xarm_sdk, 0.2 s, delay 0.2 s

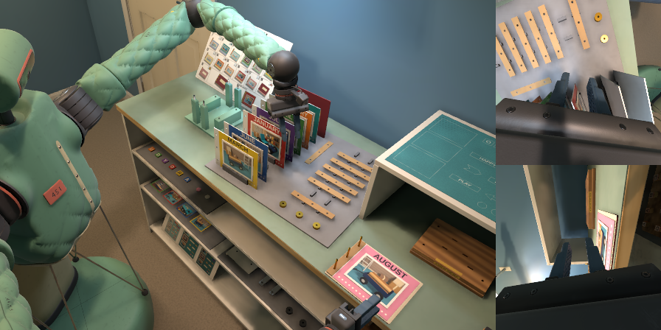R 1015 -168 885, 65 76 0, 13 -11 -98, 25. L 758 274 1000, 20 -23 -95, -89 -45 -8, 31. Base. Camera 822 -704 1758, -14 73 -67, 98 20 1
right.set_servo_cartesian([1015.5, -168.2, 885.0, -89.9, -10.0, -40.4])
right.set_gripper_position(192)
left.set_servo_cartesian([758.3, 274.5, 1000.2, -175.1, -17.1, -64.4])
left.set_gripper_position(238)
base.move(0.0, 0.0, 0.0)

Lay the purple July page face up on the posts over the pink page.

right.set_servo_cartesian([1015.7, -168.1, 885.0, -90.0, -10.0, -40.4])
left.set_servo_cartesian([704.3, 351.6, 1012.0, -176.9, -21.5, -47.1])
base.move(0.0, 0.1, 0.0)
